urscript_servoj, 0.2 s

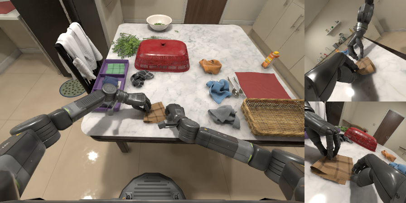R joints 30 37 -69 109 -13 -56 88, 453 -80 19, 31 25 -92, 95 -3 31, 10, tips 15 35 124, 21 60 126, 4 60 126, -13 61 122, -28 63 110. L joints 50 28 -70 64 128 -55 -93, 473 28 28, -2 -47 -88, 3 88 -47, 0, tips 15 -37 125, 22 -52 126, 2 -49 127, -13 -47 121, -28 -49 110. Torso joints 318. Base. Head 0 52. Camera 78 0 641, 60 0 -80, 0 -100 0
servoj([0.5199, 0.6443, -1.2035, 1.8975, -0.2279, -0.9828, 1.5420]) # right
rq_move(227) # right
set_thumb([0.015, 0.035, 0.124]) # right
set_index([0.021, 0.060, 0.126]) # right
set_middle([0.004, 0.060, 0.126]) # right
set_ring([-0.013, 0.061, 0.122]) # right
set_little([-0.028, 0.063, 0.110]) # right
servoj([0.8760, 0.4816, -1.2162, 1.1108, 2.2373, -0.9512, -1.6167]) # left
rq_move(255) # left
set_thumb([0.015, -0.037, 0.125]) # left
set_index([0.022, -0.052, 0.126]) # left
set_middle([0.002, -0.049, 0.127]) # left
set_ring([-0.013, -0.047, 0.121]) # left
set_little([-0.028, -0.049, 0.110]) # left
set_torso([0.318])
set_base([0.000, 0.000, 0.0000])
set_head([0.0008, 0.9063])

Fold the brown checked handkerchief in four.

servoj([0.5086, 0.6312, -1.2011, 1.9012, -0.2442, -1.0085, 1.5504]) # right
rq_move(221) # right
set_thumb([0.014, 0.033, 0.125]) # right
set_index([0.021, 0.061, 0.125]) # right
set_ring([-0.013, 0.062, 0.122]) # right
set_thumb([0.019, -0.073, 0.108]) # left
set_index([0.019, -0.032, 0.117]) # left
set_middle([0.005, -0.038, 0.120]) # left
set_ring([-0.013, -0.046, 0.121]) # left
set_little([-0.028, -0.050, 0.110]) # left
set_base([0.000, 0.000, 0.0001])
set_head([-0.0015, 0.9043])
